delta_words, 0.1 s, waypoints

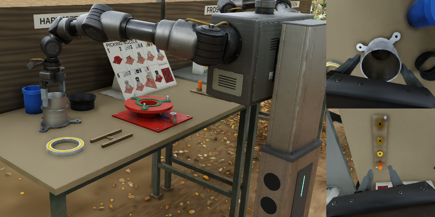R 264 393 1889, -14 99 7, -44 0 -90, 42. L -416 461 1411, 0 100 0, 28 0 96, 110. Base. Camera 565, 1 33 95, 100 -3 0

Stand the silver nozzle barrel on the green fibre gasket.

R left 1 near 1 L down 4 cw 1
